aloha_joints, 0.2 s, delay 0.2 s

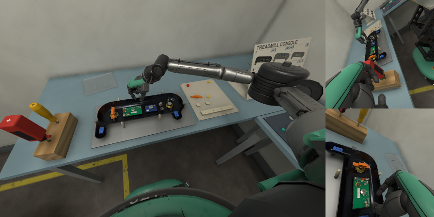R joints 79 38 -85 96 76 -47 1, 522 -12 97, 2 3 -100, 54 84 4, 8, tips 15 30 125, 16 63 125, 6 43 74, -10 40 66, -21 39 60. L joints 43 108 -46 98 141 -78 -87, 342 460 222, -1 0 -100, -26 97 0, 16, tips 17 -25 107, 17 -68 108, 6 -43 74, -10 -41 66, -21 -39 59. Torso joints 274. Base. Head -15 47. Camera 116 -20 516, 59 -18 -79, -25 -97 2
[0.745, 1.892, -0.795, 1.705, 2.463, -1.362, -1.525, 0.16, 0.017, -0.025, 0.107, 0.017, -0.068, 0.108, 0.006, -0.043, 0.074, -0.010, -0.041, 0.066, -0.021, -0.039, 0.059, 1.372, 0.655, -1.486, 1.668, 1.318, -0.818, 0.021, 0.08, 0.015, 0.030, 0.125, 0.016, 0.063, 0.125, 0.006, 0.043, 0.074, -0.010, 0.040, 0.066, -0.021, 0.039, 0.060, 0.274, 0.000, 0.000, 0.000, -0.258, 0.815]

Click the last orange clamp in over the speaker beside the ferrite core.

[0.745, 1.892, -0.794, 1.706, 2.463, -1.362, -1.525, 0.16, 0.017, -0.025, 0.107, 0.017, -0.068, 0.108, 0.006, -0.043, 0.074, -0.010, -0.041, 0.066, -0.021, -0.039, 0.059, 1.340, 0.866, -1.463, 1.812, 1.136, -0.836, 0.330, 0.08, 0.015, 0.030, 0.125, 0.015, 0.062, 0.125, 0.006, 0.043, 0.073, -0.010, 0.040, 0.066, -0.022, 0.039, 0.059, 0.274, 0.000, 0.000, 0.000, -0.258, 0.815]
